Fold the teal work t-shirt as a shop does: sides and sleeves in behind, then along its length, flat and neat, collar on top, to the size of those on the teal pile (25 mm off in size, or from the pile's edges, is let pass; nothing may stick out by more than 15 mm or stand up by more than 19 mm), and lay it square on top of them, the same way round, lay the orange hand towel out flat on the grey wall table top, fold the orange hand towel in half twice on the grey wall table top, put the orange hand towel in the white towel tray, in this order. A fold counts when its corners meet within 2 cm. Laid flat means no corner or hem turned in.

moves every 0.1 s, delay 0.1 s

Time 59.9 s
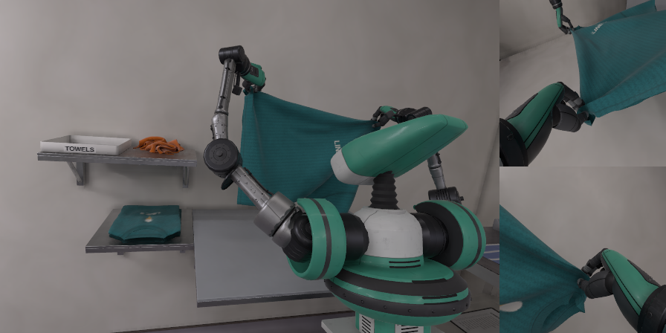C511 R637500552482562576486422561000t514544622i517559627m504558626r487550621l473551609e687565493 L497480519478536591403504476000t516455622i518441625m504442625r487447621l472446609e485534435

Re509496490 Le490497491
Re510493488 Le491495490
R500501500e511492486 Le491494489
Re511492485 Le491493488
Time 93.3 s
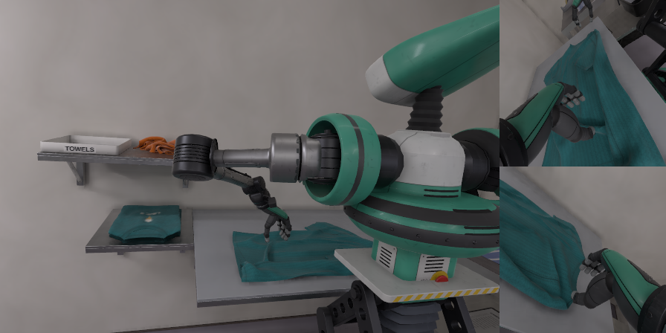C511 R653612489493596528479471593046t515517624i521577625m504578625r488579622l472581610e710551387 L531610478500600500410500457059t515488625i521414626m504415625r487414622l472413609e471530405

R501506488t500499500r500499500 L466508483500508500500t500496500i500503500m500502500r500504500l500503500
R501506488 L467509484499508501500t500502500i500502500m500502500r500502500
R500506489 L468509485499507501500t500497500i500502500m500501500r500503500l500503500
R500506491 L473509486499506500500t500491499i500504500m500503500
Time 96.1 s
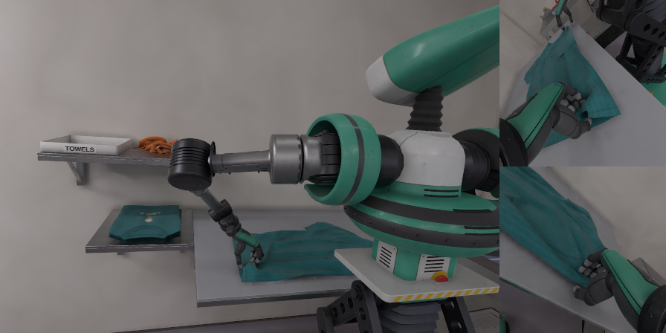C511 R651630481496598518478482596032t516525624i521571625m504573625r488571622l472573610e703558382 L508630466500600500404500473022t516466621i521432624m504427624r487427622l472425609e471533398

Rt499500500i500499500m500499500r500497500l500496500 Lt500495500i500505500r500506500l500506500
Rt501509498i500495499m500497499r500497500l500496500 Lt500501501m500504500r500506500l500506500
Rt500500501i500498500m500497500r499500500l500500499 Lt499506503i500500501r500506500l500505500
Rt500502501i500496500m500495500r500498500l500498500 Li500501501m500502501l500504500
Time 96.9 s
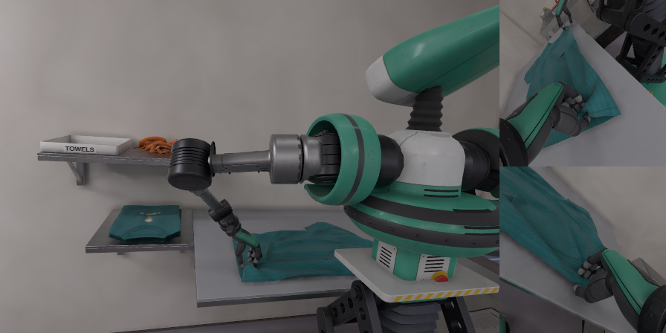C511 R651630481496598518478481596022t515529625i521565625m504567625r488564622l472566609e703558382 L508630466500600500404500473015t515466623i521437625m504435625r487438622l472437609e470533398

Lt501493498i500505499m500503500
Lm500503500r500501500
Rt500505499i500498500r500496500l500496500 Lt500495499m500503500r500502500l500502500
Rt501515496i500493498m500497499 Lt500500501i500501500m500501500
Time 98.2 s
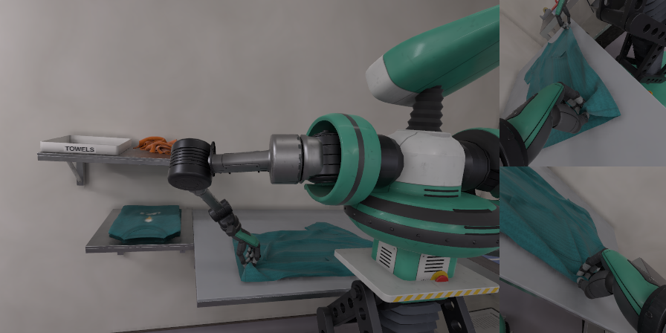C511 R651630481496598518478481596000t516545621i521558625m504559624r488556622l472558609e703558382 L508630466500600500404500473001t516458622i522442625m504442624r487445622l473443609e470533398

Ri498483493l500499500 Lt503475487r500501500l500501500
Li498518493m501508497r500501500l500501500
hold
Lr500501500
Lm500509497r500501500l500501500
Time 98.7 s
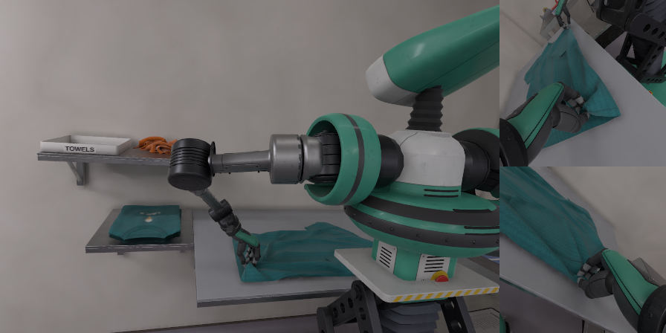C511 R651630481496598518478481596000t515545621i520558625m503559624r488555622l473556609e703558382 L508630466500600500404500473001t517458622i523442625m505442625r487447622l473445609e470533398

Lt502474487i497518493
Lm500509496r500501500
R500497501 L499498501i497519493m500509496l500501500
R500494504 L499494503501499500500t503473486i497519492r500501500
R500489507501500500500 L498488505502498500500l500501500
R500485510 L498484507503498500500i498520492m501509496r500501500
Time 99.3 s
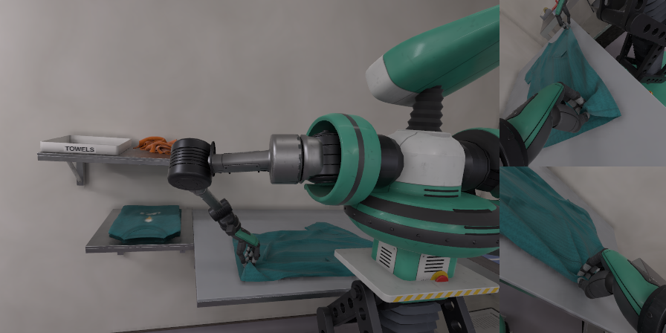C511 R651629482496598518478482596000t515545621i520558625m503559624r488555622l473556609e704558383 L508630466500600500404500473001t516458622i522442626m504443625r487448622l472446609e470533398

R499481512502500501500 L497480508503498500500
R499480514502500501500 L496479509503497500500
R500479514502500500500 L496478509503497501500t502472486l500501500
R499479514502500500500 L496479509503497501500t502472486m500510496
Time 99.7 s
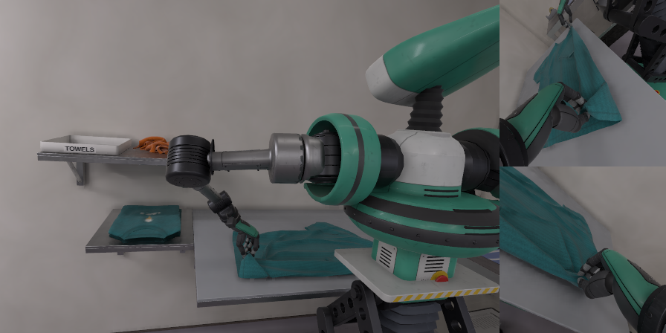C511 R651622486495598520478479595000t515545621i520558625m503558624r488554622l473556609e706558386 L507622469500600504405501470001t517458623i524443626m505443625r487449622l472447609e470530395

R499481513502500500500m501493498 L497479509503497501500
R499483511502500501500 L497482508503497500500t502471485r500501500
R500488508t504523488e506497508 L498487506
R500492505501500500500i500482493r500499500l500499500 L498492504501499500500
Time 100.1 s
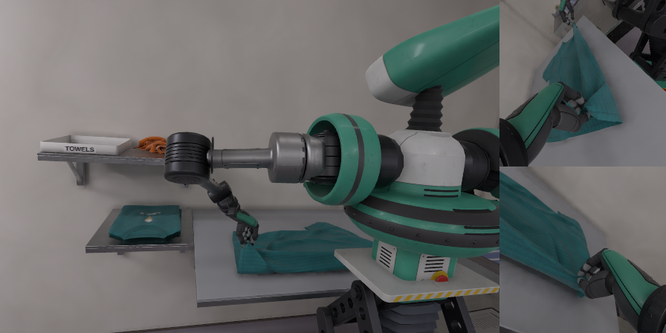C511 R650614492495597523478477595000t515545621i520558625m504558624r488554622l473556609e708557390 L505614473498600508406501466001t517458623i524443626m505443626r487449622l472448609e470528392

hold
Rm500493497 L500499500
Rt504524488m500492497
hold
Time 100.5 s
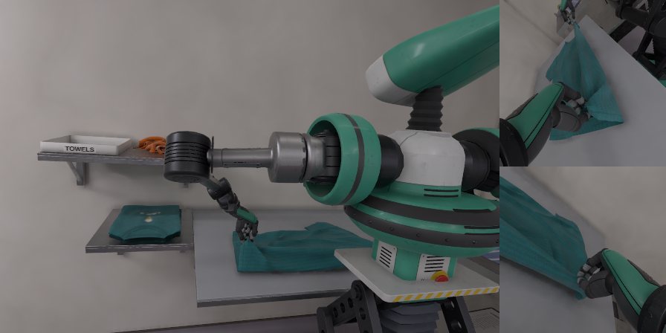C511 R650612493495597524478476595000t515545621i520558625m504558625r488554622l473555609e709557391 L505612474498600509406502465000t517458623i524442626m505443626r487450622l472448609e470528391

Ri500481493r500499500
Rt504524487m501492496l500499500
Rt504525487
Ri498480492m501491496r500499500l500498500
R500499500
hold
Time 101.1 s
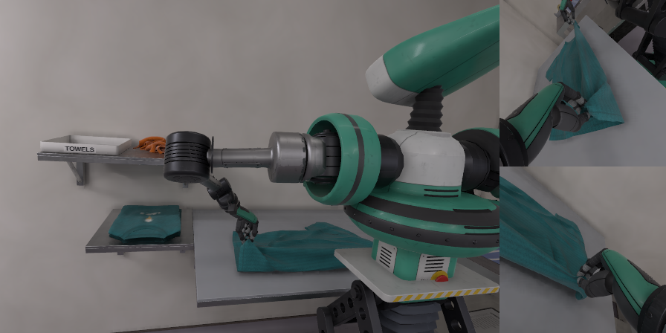C511 R650612493495597524478476595000t514545622i518558626m504557625r488552622l472554609e709557391 L505612474498600509406502465000t517458623i524442626m505443626r487450622l472448609e470528391

Rr500499500
Rt506526486
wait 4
R500498502 L499498502501500500500
R499496505501500500500 L499495505502499500500
R499491509502500501500 L498491510503499500500
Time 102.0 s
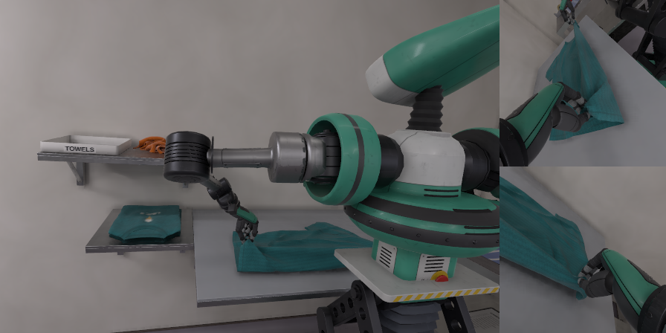C511 R650612493495597524478476595000t513545622i516558626m503557625r488551622l472553609e709557392 L505612474498600510406502465000t517458623i524442626m505443626r487450622l472448609e470528391

R498487513503500501500 L497487514504499501500
R497482518504500501500 L496482519505498501500
R496479522504500501500 L495478523507497501500
R495476524505500501500 L495476525507497501500
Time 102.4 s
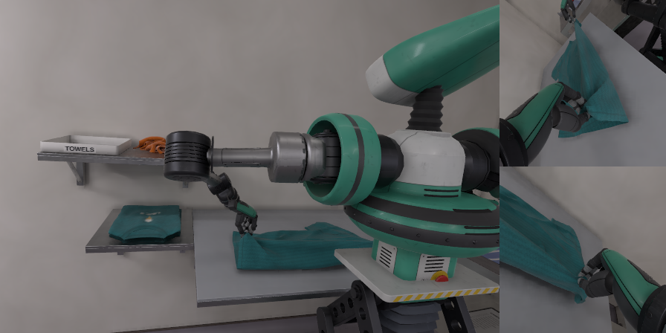C511 R649607498493596527479472594000t513545622i516558626m503557625r488551622l472553609e710558395 L504607480497599515407503463000t517458623i524442626m505443626r487450622l472448609e470528392

R495476525505500501500 L495476526508498501500
R495476525505500501500e505503525 L495476526508498501500m500511495
R496476525505500501500e505502526 L494476526508498500500
R496475524505500501500e504502525 L494476526507497500500l500501500
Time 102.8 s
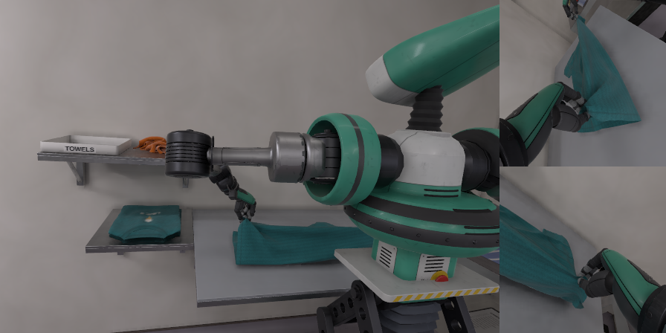C511 R647597508492594533479466592000t513545622i516558626m503557625r488551622l472553609e712561404 L501598490495597525408506461000t517458623i524442626m504443626r487450622l472448609e470527394

R495476524505500501500e503503525 L495476526508497501500
R495475525506500501500e502501526 L495475526508497501500
R496476525506500501500 L495476525508497501500
R495476525505500501500 L495476526508498501500e501495512
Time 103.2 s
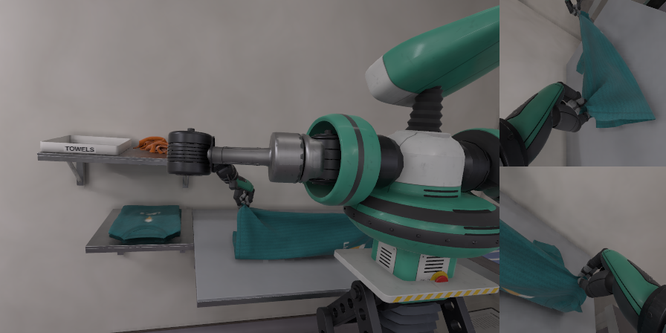C511 R644588518491591540480459589000t513545622i516558626m503557625r488551622l472553609e713561415 L499588501493593535410509458000t517458623i524442626m504443626r487450622l472448609e470526397

R495476525505500501500 L495476526508498501500
R495476524505500501500 L495476525508497501500
R496478523505500501500 L495479524507497501500
R496480520505500501500 L495481521506498501500
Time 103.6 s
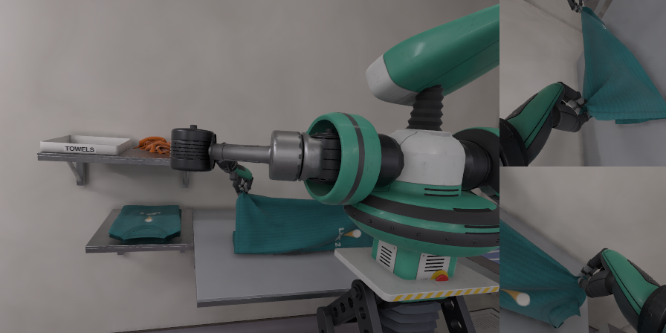C511 R642578528489588546480453586000t513545622i516558626m503557625r488551622l472553609e713560426 L496578512490589544411512456000t517458623i524442626m504443626r487450622l472449609e470525401

R497483516504500501500 L496484517505499500500
R498488511 L498488511504499500500
R499493506 L499493507
R500497502501500500500 L499496503501499501500
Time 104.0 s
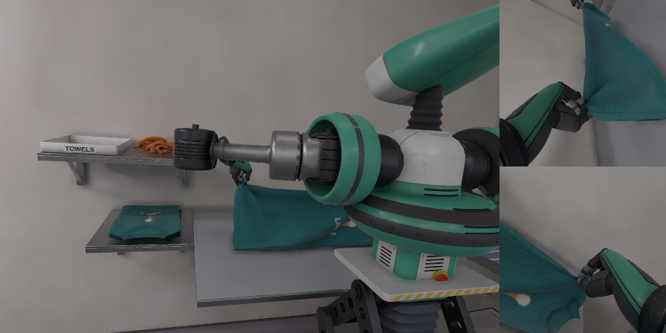C511 R641571535488586550481448584000t513545622i516558626m503557625r488551622l472553609e712560432 L495572520489586550412515455000t517458623i524442626m504443626r487450622l472449609e471525405

hold
R500499500
L500500499
hold
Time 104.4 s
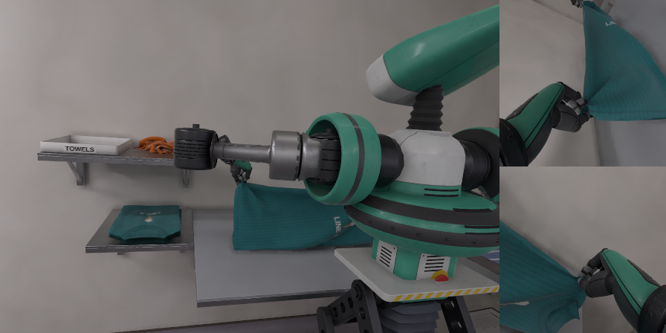C511 R641570536488585551481448583000t513545622i516558626m503557625r488551622l472553609e712560433 L494571520488585551412514455000t517458623i524442626m504443626r487450622l472449609e471525405

hold
hold
hold
hold
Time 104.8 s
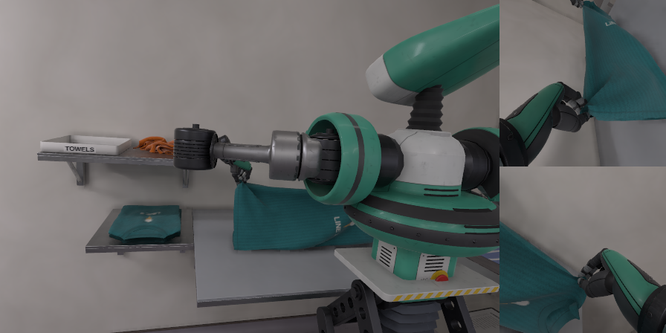C511 R641570536488585551481448583000t513545622i516558626m503557625r488551622l472553609e712560433 L494571520488585551412514455000t517458623i524442626m504443626r487450622l472449609e471525405

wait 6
R500501498 L500501498
R501503497499500500500 L501503496499501500500
R501506493498500500500 L502507493498501500500
R502508490497500499500 L502510490496502500500
R503512487496500499500 L503514486495502500500
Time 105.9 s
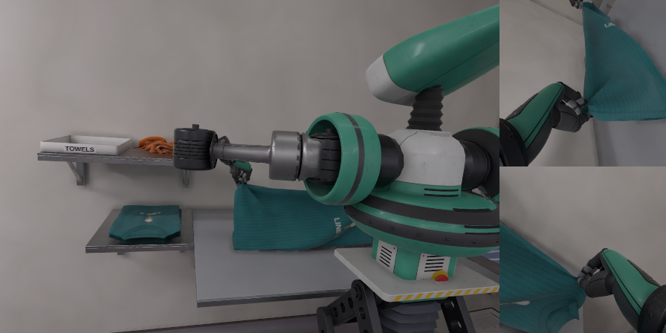C511 R641571535488586550481449584000t513545622i516558626m503557625r488551622l472553609e712560432 L495572519488586550412514455000t517458623i524442626m504443626r487450622l472449609e471525405

R504515485495500499500 L504516483494503500500
R504517482495500499500 L504518481493503500500
R504518481495501499500 L504519480493503500500
R504518481495501499500 L504520480494503500500
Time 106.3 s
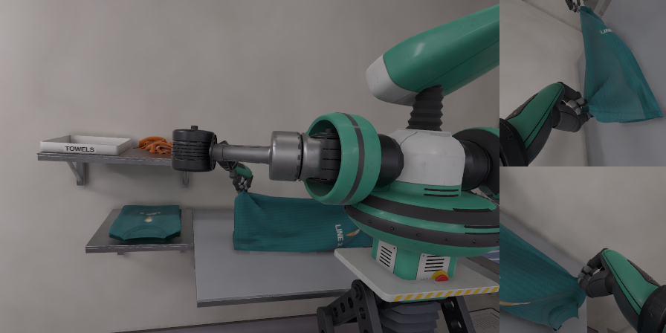C511 R642577529489589544480454587000t513545622i516558626m503557625r488551622l472553609e713560427 L496579512490590543410511458000t517458623i524442626m504443626r487450622l472449609e470525402

R503519481495500499500 L504520480494503500500
R504519481495500498500 L504520480493503500500
R504519480496500499500e502498482 L504519480493503500500
R504519480496500499500 L504520480493503499500e499498495
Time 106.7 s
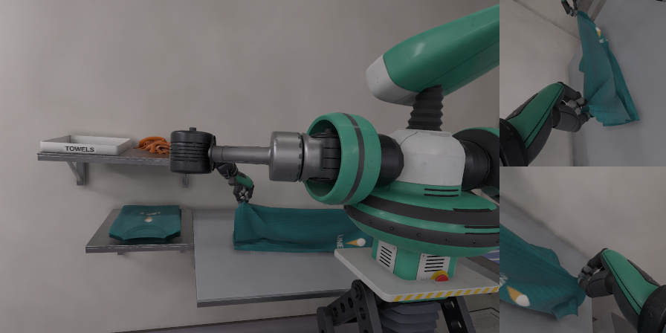C511 R644585521491592538480461590000t513545622i516558626m503557625r488551622l472553609e713560420 L498587504492593536408507460000t517458623i524442626m504443626r487450622l472449609e470526400

R504520479 L504521480494503499500
R504519479498500499500 L503519481494502500500
R505521479498500500500 L504521479494503500500
R504521479 L504520480494503500500
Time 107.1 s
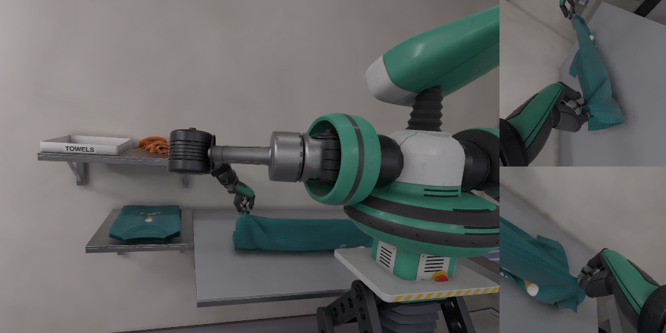C511 R646593513492593535480464591000t513545622i516558626m503557625r488551622l472553609e713560410 L500595496494596528407505463000t517458623i524442626m504443626r487450622l472449609e470526398

R504521478499500500500 L504521480494502499500
R504522478 L504521480494502499500
R504522478 L504521480494502499500
R505522478 L504521480495503500500
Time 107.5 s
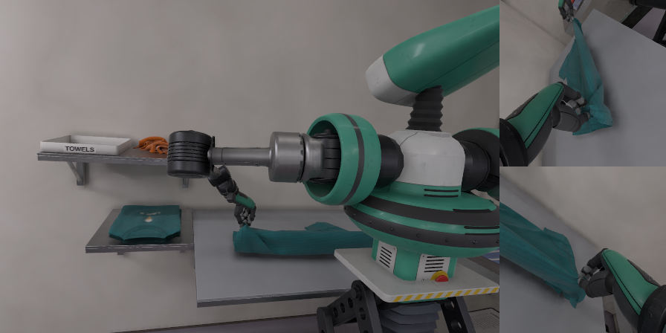C511 R647602504492594534479465592000t513545622i516558626m503557625r488551622l472553609e710561399 L502604487496598520406503466000t517458623i524442626m504443626r487450622l472449609e470528396

R505522477 L504522480495503500500
R505523477 L504522479494502499500
R504524477 L504522479494502499500
R505524477 L503522480495502499500
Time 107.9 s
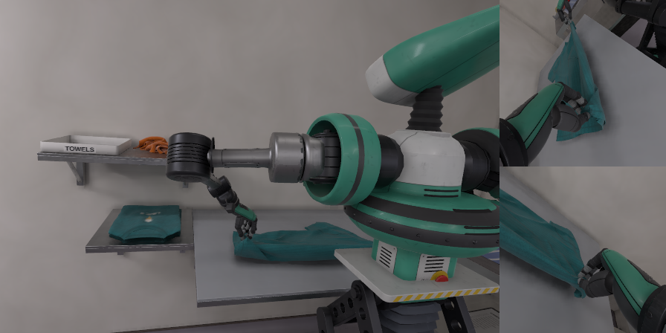C511 R650611495492594534479466592000t513545622i516558626m503557625r488551622l472553609e705559387 L504613479498599513405502469000t517458623i524442626m504443626r487450622l472449609e470529395

R505523476 L504522480495502499500
R505523476 L504522480495502499500
R504523477 L504521480495502500500
R504520480 L503518483496502500500
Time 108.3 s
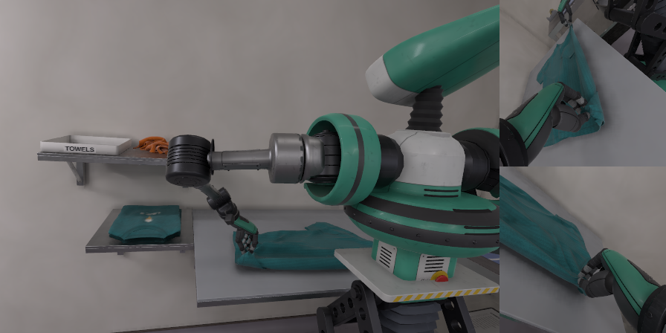C511 R652621486492594533479466592000t513545622i516558626m503557625r488551622l472553609e699558376 L506622470500600506404501472000t517458623i524442626m504444626r487450622l472449609e470531395

R503516484 L503514487497501499500i495520491
R503511489 L502510491498501499500
R502507493 L501506495498501500500i498521491
R501503497 L501503498
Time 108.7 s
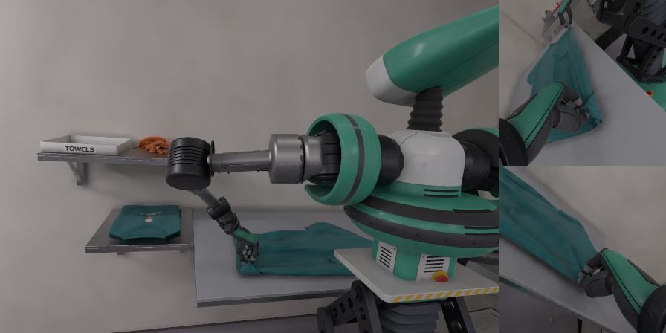C511 R653628479492594533479466592000t513545622i516558626m503557625r488551622l472553609e694557370 L507628464501600501404501474000t514458623i516442626m504444625r487450622l472449609e470532395

hold
L500500499
hold
hold
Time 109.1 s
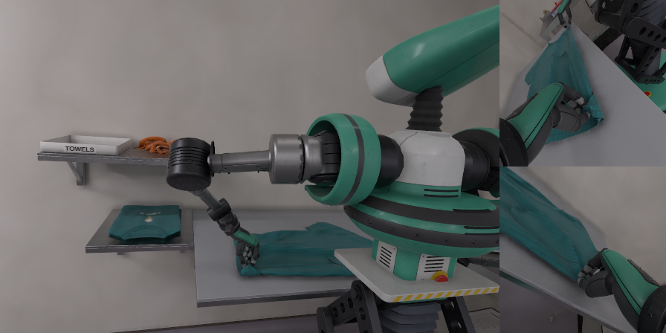C511 R653629478492594533479466592000t513545622i516558626m504557625r488552622l472553609e693556369 L508629464500600500403500474000t518458623i524442626m504444626r487450622l472449609e470532396

hold
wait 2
L500500502
R500500500 L500500504
L499500507
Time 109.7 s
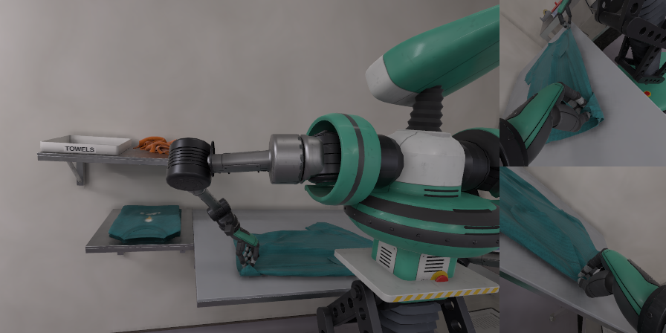C511 R653629478492594533479466592000t513545622i516558626m504557625r488552622l472553609e693556369 L507629464500600500403500474000t518458623i524442626m504444626r487450622l472449609e470532396

R500501501 L498499509
R500501501499500500500 L498499513
R500501501 L498500516
R500500501499500499500 L498500517e502501515
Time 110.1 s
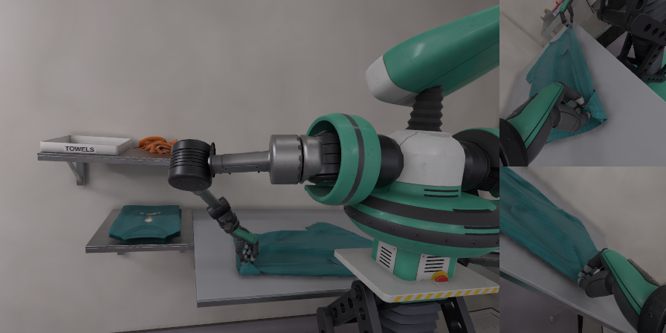C511 R653629479492594533479467592000t513545622i516558626m503557625r488552622l472553609e693557370 L507629468500600500403500474000t518458623i524442626m504444626r487450622l472449609e471533398

R501500501499500499500 L498501517
R500500501498500500500 L498500518501499501500
R501501501 L498501517
R500501501499500500500 L498500518
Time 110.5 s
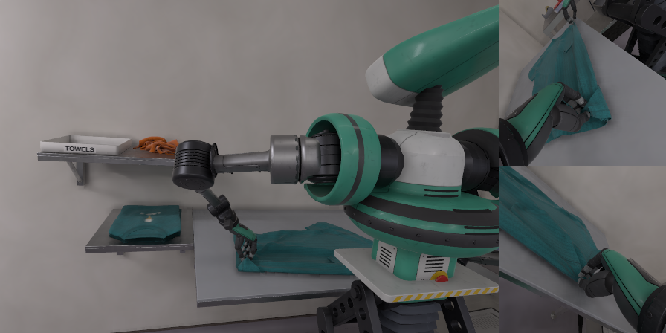C511 R653629479493595531479468593000t513545622i516558626m503557625r488551622l472553609e695557371 L506629475500600500404500474000t518458623i524442626m504444626r487450622l472449609e471534404

R500501501499500499500 L498501517
R500501501 L498501515
R500501501499500500500 L498501512
R501501501499500500500 L498500508
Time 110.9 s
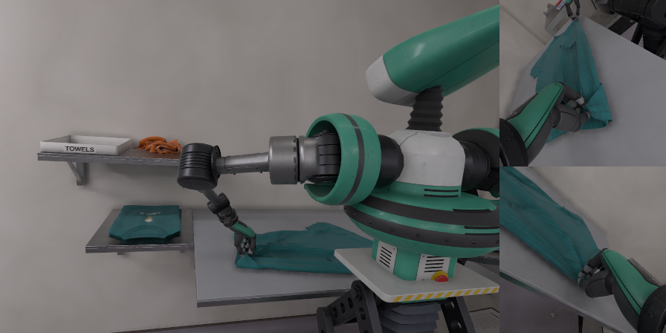C511 R653630479493595530479469593000t513545622i516558626m503557625r488551622l472553609e696557372 L505630482500600500404500473000t518458623i524442626m504444626r487450622l472449609e473536410

L500500505
L500500502
hold
hold
R500500500
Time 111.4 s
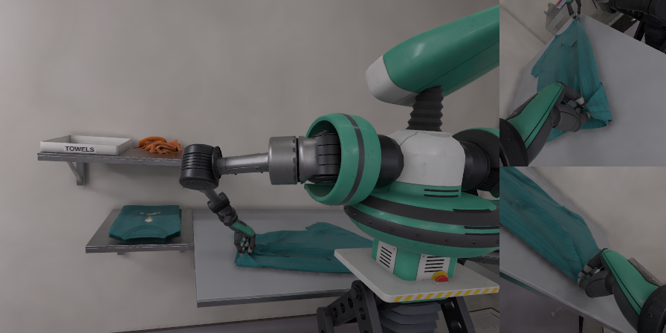C511 R654630480493595529479470593000t513545622i516558626m503557625r488551622l472553609e697557373 L504630483500600501404500473000t518458623i524442626m504444626r487450622l472449609e473537411

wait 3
R500499500 L500499498
R500498500 L501499495501500500500
R500497501e504498503 L501497489502500500500
R500496501 L502496483504500500500
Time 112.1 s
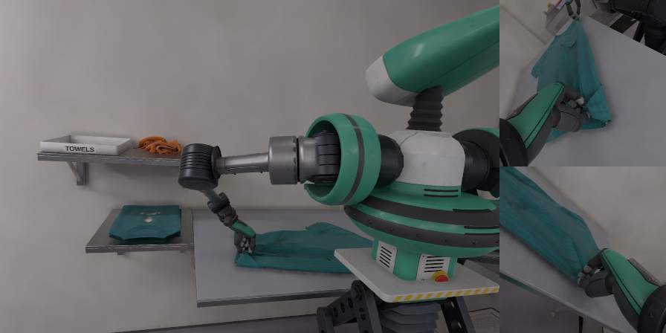C511 R653630480493595529479470593000t513545622i516558626m503557625r488551622l472553609e697557373 L505630482500600501404500473000t518458623i524442626m504444626r487450622l472449609e473536410

R500494501 L503494477505500501500
R500493501 L504493473505500501500
R500492502 L504492471505500501500
R500492502 L504492470506501501500
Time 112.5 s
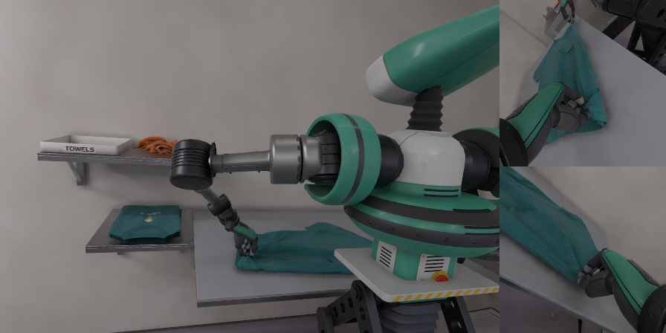C511 R653627480493595529479470593000t513545622i516558626m503557625r488551622l472553609e698556374 L506627473498600508404500473000t518458623i524442626m504444626r487450622l472449609e471533400

R500492502 L504492470506501501500
R500492502 L504493470506500501500
R500492502 L504493470505500501500
R500493501 L504493471505500501500
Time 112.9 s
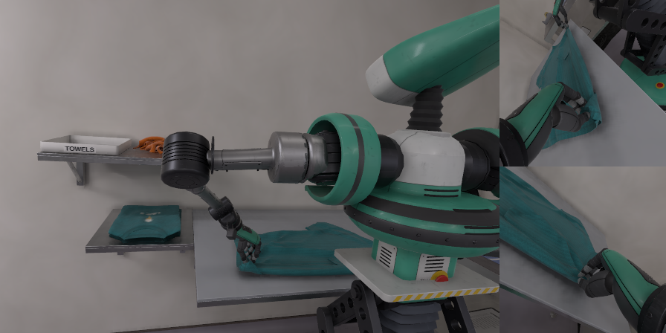C511 R653624481493595529479470593000t513545622i516558626m503557625r488551622l472553609e700555374 L508624461496599517404501473000t518458623i524442626m504444626r487450622l472449609e470529387

R500494501 L504494475505501501500
R500494501 L503495480504500501500
R500496501 L502496487502500500500
R500498501 L501498491501500500500
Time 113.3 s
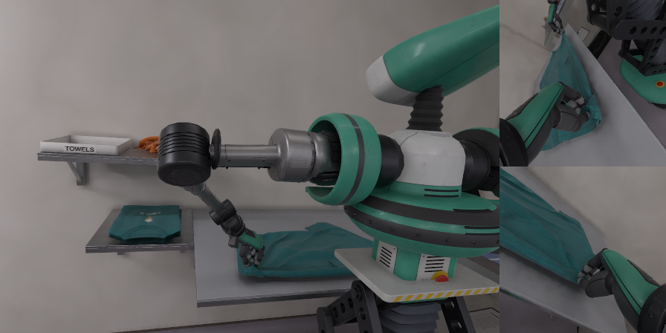C511 R653622481493595529479470593000t513545622i516558626m503557625r488551622l472553609e701553375 L510622452494597523404501474000t518458623i524442626m504444626r487450622l472449609e472524376

R500499501 L500499496
hold
hold
hold
hold
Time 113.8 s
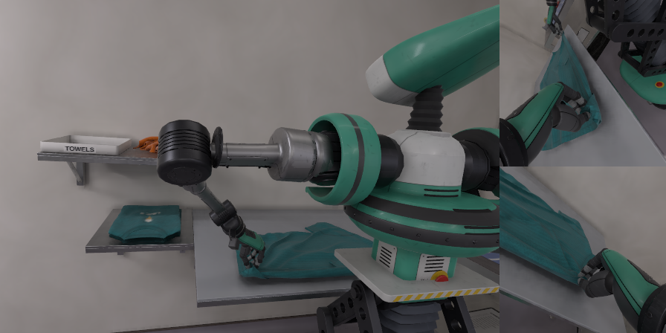C511 R653621482493595529479470593000t513545622i516558626m503557625r488551622l472553609e701553375 L510621451494597524403501474000t518458623i524442626m504444626r487450622l472449609e472523373

B496500500
B485500499
B468500499
R501498495500500500500 B454500499
B445500500
